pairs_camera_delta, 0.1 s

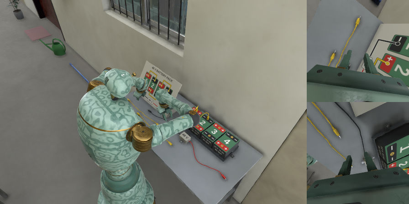R 106 112 1511, 24 76 61, 87 -44 21, 38. L -108 -40 1684, -11 42 90, 57 -71 41, 38. Base. Camera 1265, -3 -71 -70

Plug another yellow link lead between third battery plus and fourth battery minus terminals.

R: position x=-37 y=+1 z=+28 rotation rx=-7.9 ry=-3.8 rz=-4.9 grip=+3 | L: position x=-52 y=-16 z=+45 rotation rx=+3.1 ry=-4.7 rz=+11.4 grip=+3 | base forward=+0 left=+0 turn_left=+0.0
